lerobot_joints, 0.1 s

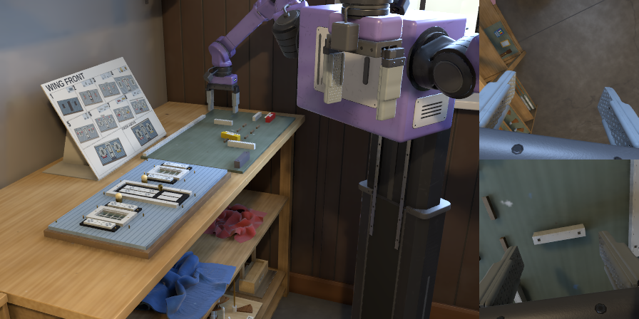R joints 58 132 66 81 112 58 -120, -12 -740 71, 0 0 -100, 57 -82 0, 86. L joints 165 62 41 114 -14 -121 81, 401 301 395, 0 0 -100, 0 100 0, 94. Torso joints 823. Base. Camera 947 816 600, -51 -77 -37, -83 55 -1
{"right_j1.pos": 57.9, "right_j2.pos": 131.7, "right_j3.pos": 65.9, "right_j4.pos": 80.7, "right_j5.pos": 111.7, "right_j6.pos": 58.4, "right_j7.pos": -120.1, "right_grip.pos": 91, "left_j1.pos": 164.5, "left_j2.pos": 61.8, "left_j3.pos": 40.6, "left_j4.pos": 113.6, "left_j5.pos": -14.2, "left_j6.pos": -121.2, "left_j7.pos": 81.4, "left_grip.pos": 100, "t1.pos": 823.4, "forward.pos": 0.0, "left.pos": 0.0, "turn_left.pos": 0.0}

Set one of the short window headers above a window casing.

{"right_j1.pos": 61.2, "right_j2.pos": 129.3, "right_j3.pos": 61.9, "right_j4.pos": 78.9, "right_j5.pos": 111.8, "right_j6.pos": 56.0, "right_j7.pos": -119.3, "right_grip.pos": 91, "left_j1.pos": 164.5, "left_j2.pos": 61.7, "left_j3.pos": 40.6, "left_j4.pos": 113.6, "left_j5.pos": -14.2, "left_j6.pos": -121.2, "left_j7.pos": 81.4, "left_grip.pos": 100, "t1.pos": 823.4, "forward.pos": 0.0, "left.pos": 0.0, "turn_left.pos": 0.0}
